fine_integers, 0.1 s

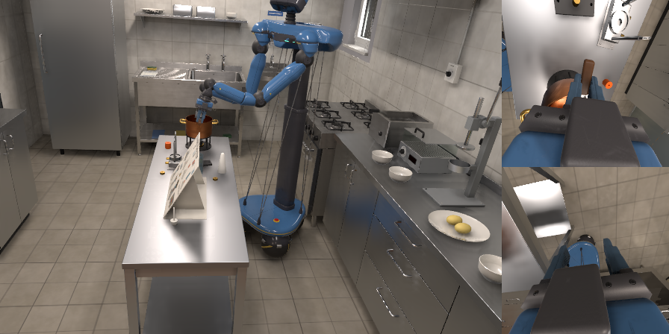R 399 -434 83, 7 -4 -100, -50 -87 0, 66. L 653 -31 218, 31 3 -95, 85 -46 26, 17. Base. Camera 1791 1883 962, -57 -70 -42, -79 60 7
39896,-43396,8279,30127,-7979,1179,6636,65303,-3065,21839,25369,15537,4298,1743,0,0,0

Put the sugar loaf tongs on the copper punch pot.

39894,-43389,8287,30124,-7977,1180,6636,65328,-3072,21502,25429,15421,4286,39,2,-2,1
